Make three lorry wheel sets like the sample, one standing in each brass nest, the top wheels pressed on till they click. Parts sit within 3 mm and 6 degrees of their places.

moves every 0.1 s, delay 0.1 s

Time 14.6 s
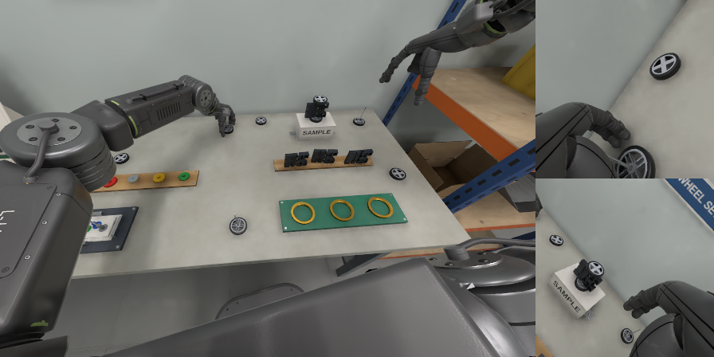C552 R571545345500600500476500597081t513489603i520589604m505590605r492533556l482532551e620524265 L464602388500600500471500404062t513498605i520424605m506423605r492466555l482468550e427547298

hold
L499500498
hold
hold
L499500499
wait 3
Lt500495500i500504500m500505500
hold
Li500504500m500505500
Lt500496500i500504500m500505500
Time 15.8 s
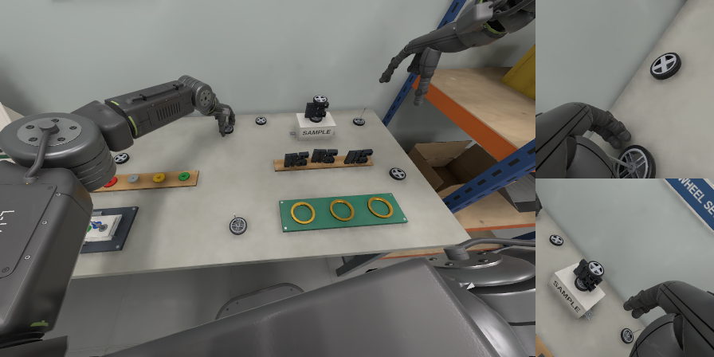C553 R571545345500600500476500597081t513489603i520589604m505590605r492533556l482532551e620524265 L464602388500600500471500404055t513494605i520427605m506426605r492466555l482468550e427547298

Lt500496500i500505500m500505500
Lt500496500i500505500m500505500
Lt500496500i500505500m500505500
Lt500496500i500505500m500505500
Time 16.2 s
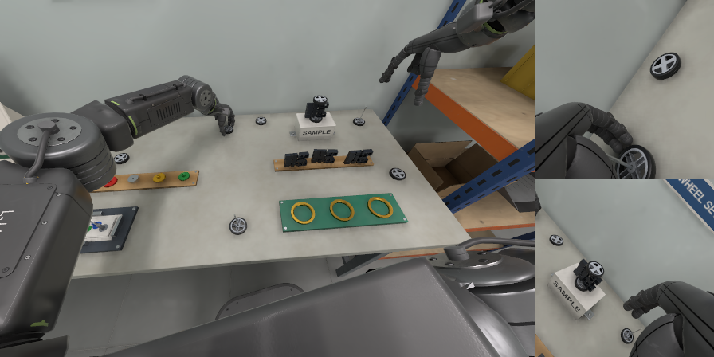C552 R571545345500600500476500597081t513489603i520589604m505590605r492533556l482532551e620524265 L464602388500600500471500404046t513491605i520432605m506432605r492466555l482468550e427547298

Lt500496500i500505500m500505500
Lt500496500i500505500m500505500
Lt500501500i500506500m499500500
Li499506500m500499500
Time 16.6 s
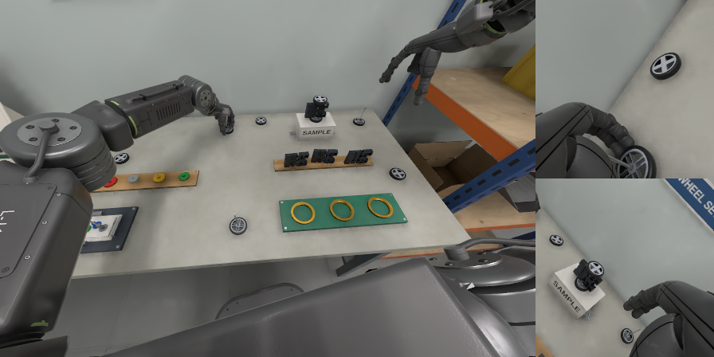C552 R571545345500600500476500597081t513489603i520589604m505590605r492533556l482532551e620524265 L464602388500600500471500404040t513490605i521437606m505436605r492466555l482468550e427547298

Lt500493499i499503499m500503499
Lt501477496i499509498m500510498r500499498l501499498
Lt503465490i498515496m499516495r500500497
Lt503464488i498518495m499517494l501500498
Lt503464488i498520495m500518494r500500498l500500498
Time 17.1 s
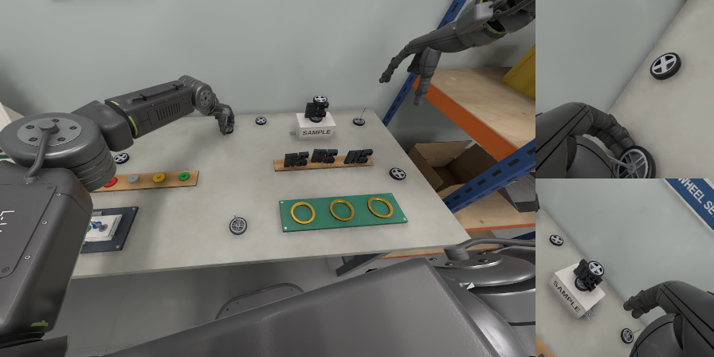C552 R571545345500600500476500597081t513489603i520589604m505590605r492533556l482532551e620524266 L464602388500600500471500404036t513486604i520438605m505438605r492466553l482467548e427547298

Lr500500498l500500498
Lr500500498l500500498
Lr500500498l500500498
hold
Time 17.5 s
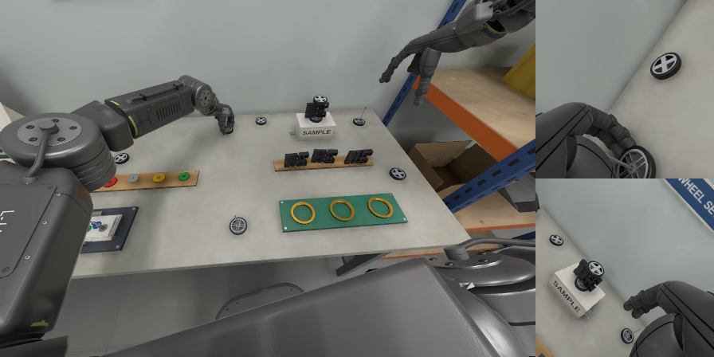C552 R571545345500600500476500597081t513489603i520589604m505590605r492533556l482532551e620524265 L464602388500600500471500404035t512486605i521439605m506438605r492466551l482467546e427547298

Lt504464487r500500498l500499498
hold
L502495496t504470491i497515496m499515495r500499498
L505487493500501500500t504475494i497513497m499513496l500499499
L512476486500503500500t503478495i498512497m499511497
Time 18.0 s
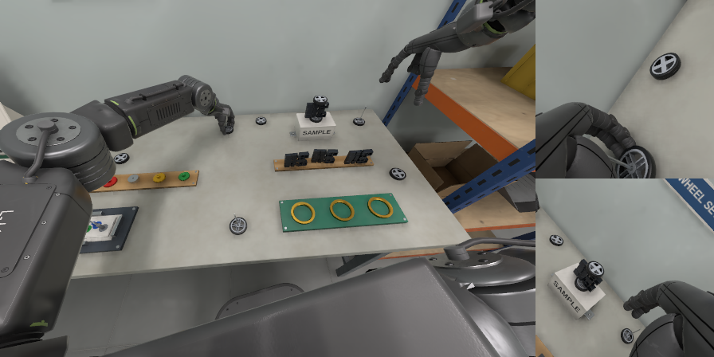C553 R571545345500600500476500597081t513489603i520589604m505590605r492533556l482532551e621524265 L464601387500600500471500404036t513486605i520438605m505438605r492466548l482466544e426546297

L519466479500505500500t502480496i498511498m500510497r499499499l500499499
L529464469500507500500t501482496i499510498m500509497e490468492
L538466460500509500500t501483497i499509498m500508498r500499499
L545474453500511500500t501484497r500499500
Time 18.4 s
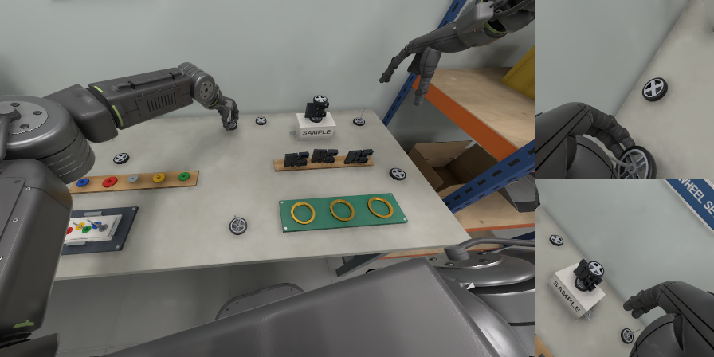C553 R571545345500600500476500597081t513489603i520589604m505590605r492533556l482532551e621524265 L472591380500600501464500407036t513487605i520438606m505438605r491465547l482465543e423537295

L550482448499512500500t500485497i499508498m500507498
L552488446499513500500
L553492444499513500500t500485498i499507499e505481496
L554493444500513499500e508482497
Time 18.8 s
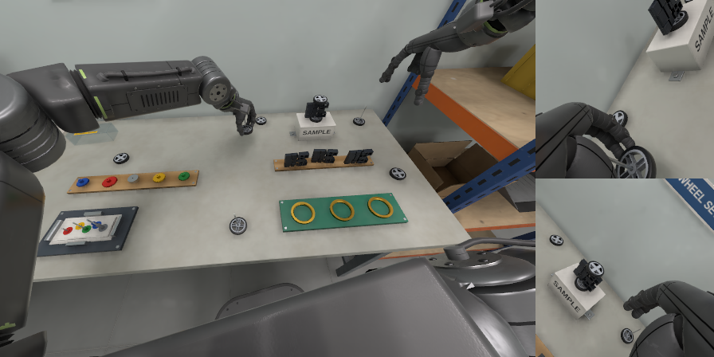C553 R571545345500600500476500597081t513489603i520589604m505590605r492533556l482532551e620524265 L488586364499600500453500412037t513488604i520438605m505438605r492464547l482465543e422529293

L554493444500513499500t501486498e513482499
L554494444499514499500e518485501
L554495444499514500500m500506498
L554497444499514500500
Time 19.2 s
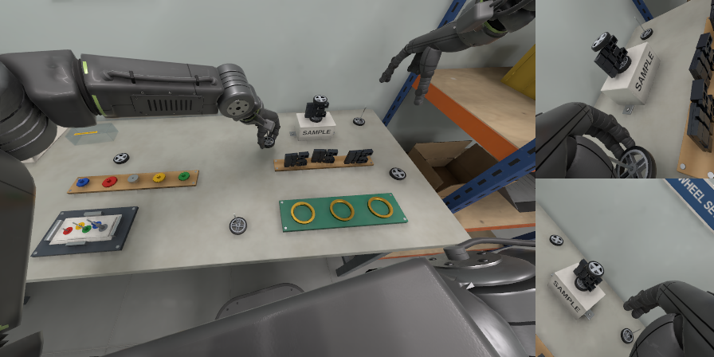C552 R571545345500600500476500597081t513489603i520589604m505590605r492533556l482532551e620524266 L505584347500600501440500420037t513488605i520438605m505438605r492464547l482465543e426523293

L554500444500513500500
L554503445500513500500e531492504
L553506445500513499500e534498506
L553509445499513499500e533511510
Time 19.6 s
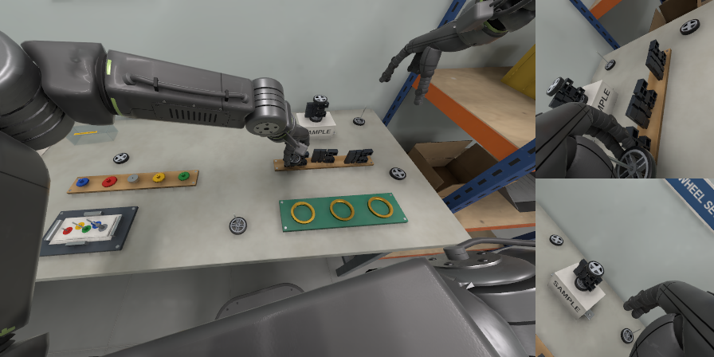C552 R571545345500600500476500597081t513489603i520589604m505590605r492533556l482532551e620524266 L522585330499600501430500429037t513488605i520438605m505438605r492464547l482465543e435521294

L553510445499513500500e532528514
L550512448499512500500e531541516
L545513453500511499500e530547515
L537513461500509499500e526547512
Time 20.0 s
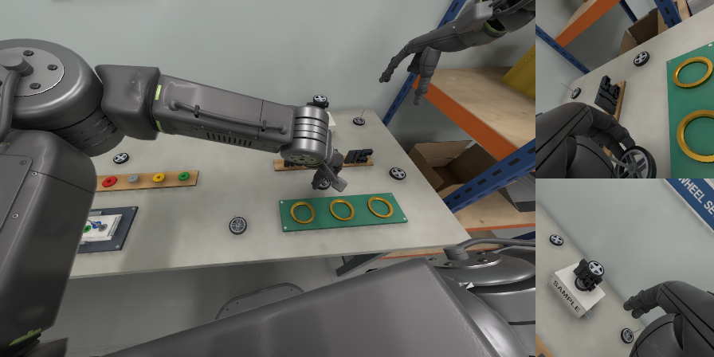C552 R570545345500600500476500597081t513489603i520589604m505590605r492533556l482532551e620524266 L538589313499600500421499439037t513488605i520438605m505438605r492464547l482465543e445530298

L529512469500507499500e523541508
L521510478500505499500e517533505
L514507485500504499500
L508504490
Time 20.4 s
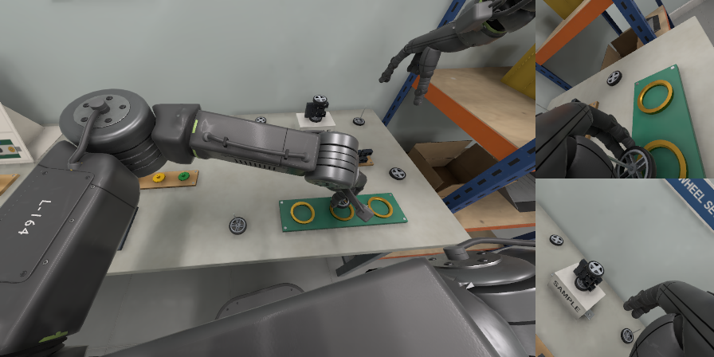C552 R570545345500600500476500597081t513489603i520589604m505590605r492533556l482532551e620524266 L546593305500600500417500445037t513488605i520438605m505438605r492464547l482465543e451542300

hold
hold
hold
hold
L500505499
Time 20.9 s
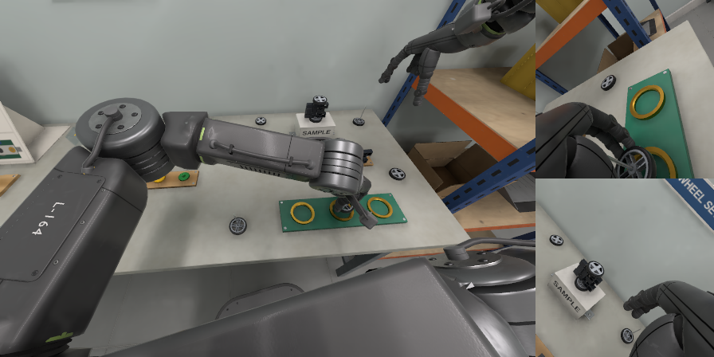C552 R570545345500600500476500597081t513489603i520589604m505590605r492533556l482532551e620524266 L547593304500600500416500445037t513488605i520438605m505438605r492464547l482465543e452543300

L500509498e500514501
L500513498e502519501
L499512498e501521501
L499510499e501519501
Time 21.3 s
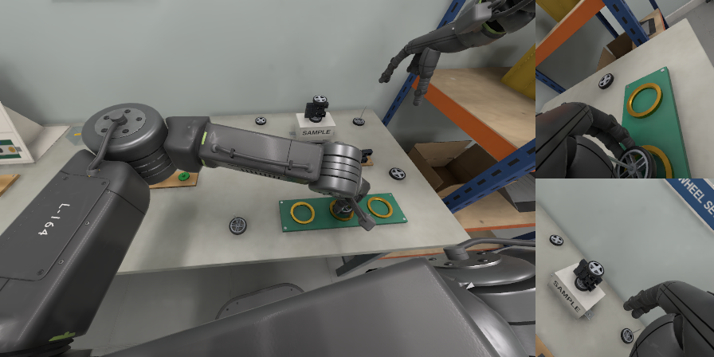C552 R570545345500600500476500597081t513489603i520589604m505590605r492533556l482532551e620524266 L548596304500600500416500446037t513488605i520438605m505438605r492464547l482465543e452547301

L499506499t500486498e501517500
hold
L499501499
hold
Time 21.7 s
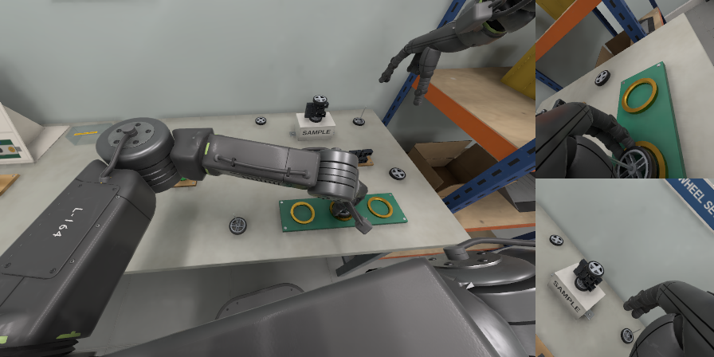C552 R570545345500600500476500597081t513489603i520589604m505590605r492533556l482532551e620524266 L548598304500600500416500445037t512488605i520438605m505438605r492464547l482465543e452551301

hold
R502504506500502500500t500503501i500495501m500497500e497494500 Lt500490499i499505499m500505499
R505510514500504500500t500505501i500494501m500495500e495491503 L499500499500499500500t500497500i500502500m500502500
R508518525500508500500m500495500e493490509 L499500499500498500500t500501500i500499500m500499500
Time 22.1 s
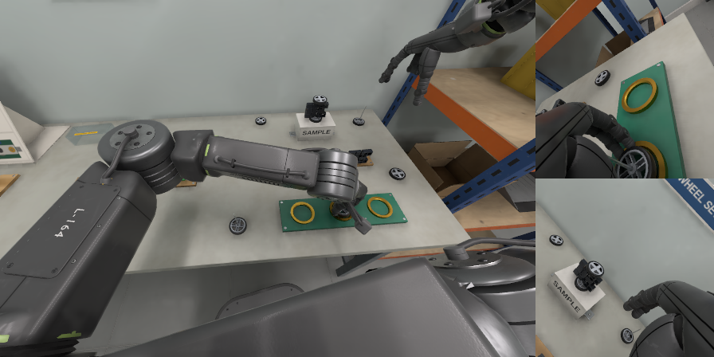C552 R571546346500600500476500597081t513491604i520586605m505588605r492533556l482532551e619522266 L548598304500600500416500445037t512488605i520438605m505438605r492464547l482465543e452552301

R511524533500510500500t500503501i500499500m500499500e492490515 L499499499t500501500i500498500m500499500
R514529541501512500500t500508502i500496501m500497501l500500499 L500494499t500501500i500498500m500498500
R516533546501514500500t500501500i501500500m500498500 L499487499t500502500i500497500m500497500
R517536549501515499500i500501500 L496475500t500505500i500493500m500494500r500501501l500501501
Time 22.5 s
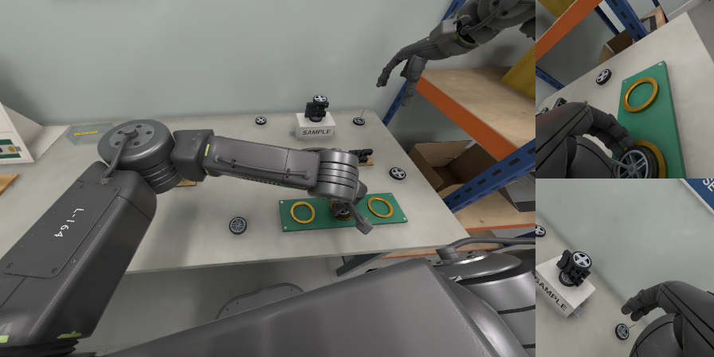C552 R574553357499600499487501599072t513498605i520581606m505584606r492533556l482533550e616519271 L548597304500600500417500444041t512490605i521436606m505436605r492464547l482465543e452551301

R517536551501515499500 L489466501t500509500i500488500m500489500r500500503e491472499
R517537552501515499500 L472464504t500513500i499485500m500485500r500501503l500502504e473466498
R517537552501515500500 L454468507i499488500m500487500r500501506l500501503e455470496
R517537552501516500500 L441473509l501501505
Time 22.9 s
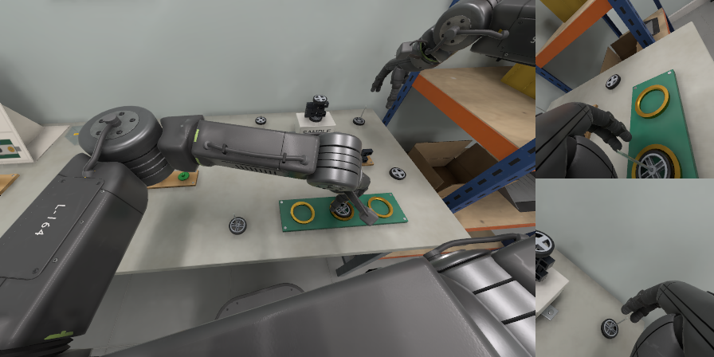C553 R580565373500600499503501600075t513495605i520583606m505583605r492533555l482532550e609515283 L543588305501600500417500444067t512502605i520421606m505422605r492465550l481467545e445542300

R517537551501515500500 L434478511500501501500r500501504
R516534547502514500500 L431480511r500500502l501501502
R514530541502512499500 L431481511r500500501l500500501
R511524533502510499500 L430481511l500500501
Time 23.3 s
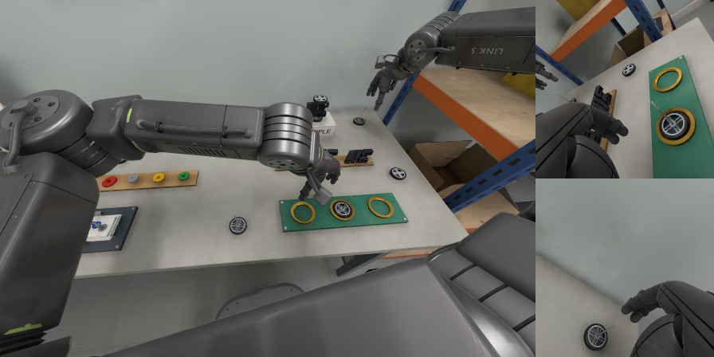C553 R586576389499600499519501598075t513495604i520583606m505583605r492533555l482532550e601516296 L523581308500600500417500444075t512505605i520417606m505417605r492466555l482468549e425539296

R509518526501508499500 L431482510e438498472
R506512518501506500500 L436484510e444500471
R504507511 L444485509500501500500e453500472
R502503505 L455488507
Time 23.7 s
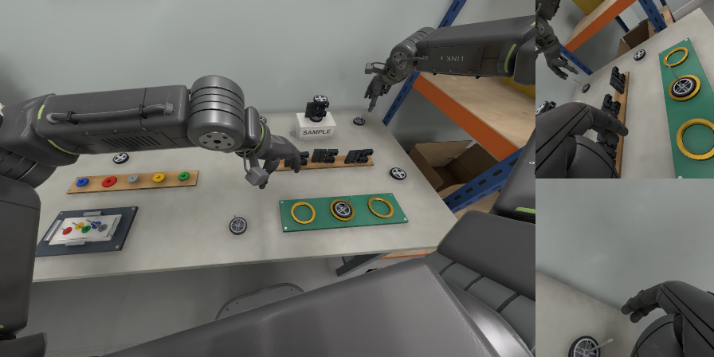C553 R589582397500600499527501596075t513495604i520583606m505583605r492533555l482532550e596519303 L503575312500600500417500445075t512505605i520417606m505417605r492466555l482467550e407539288

R501501502501501500500 L464490505
L475494503
L483496502
L490498501
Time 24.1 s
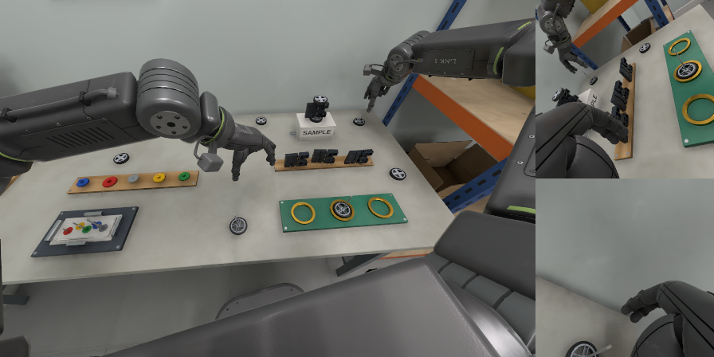C553 R590583398500600500528500596075t513495604i520583606m505583605r492533555l482532550e595520304 L492573314500600500416500445075t512505605i520417606m505417605r492466555l482467550e400540282

hold
L498499499
hold
hold
hold
